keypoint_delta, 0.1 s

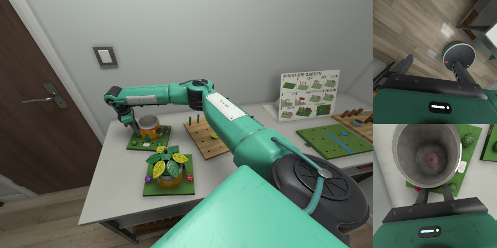R -267 518 535, 19 98 6, 31 0 -95, 34. L -583 282 -152, 0 100 0, 79 0 61, 110. Base. Head -38 42. Camera 596, 0 67 74, 100 0 0

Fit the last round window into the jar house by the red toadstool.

R500505500502500491496500510 L500500500 B500500500
